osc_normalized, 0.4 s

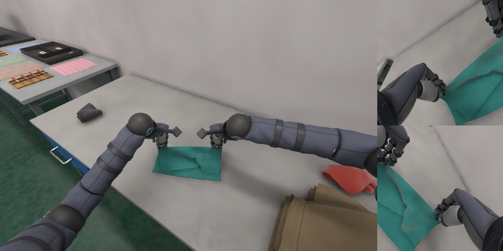R 570 -105 887, 0 0 -100, 98 20 0, 2, tips 14 36 125, 20 53 126, 4 52 127, -12 47 121, -27 49 110. L 585 102 875, -1 0 -100, -98 20 1, 1, tips 15 -34 126, 21 -51 126, 5 -49 127, -13 -47 122, -28 -49 109. Base. Head 0 42. Camera 134 0 1388, 74 0 -67, 0 -100 0

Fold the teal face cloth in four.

[-0.045, 0.003, 0.126, 0.002, -0.001, -0.034, 1.00, 0.000, 0.000, 0.000, 0.000, 0.000, 0.000, 0.000, 0.000, 0.000, 0.000, 0.000, 0.000, 0.000, 0.000, 0.000, -0.100, 0.038, 0.188, -0.002, -0.020, 0.034, 1.00, 0.000, 0.000, 0.000, 0.000, 0.000, 0.000, 0.000, 0.000, 0.000, 0.000, 0.000, 0.000, 0.000, 0.000, 0.000, 0.000, 0.000, 0.000, 0.000, 0.000]
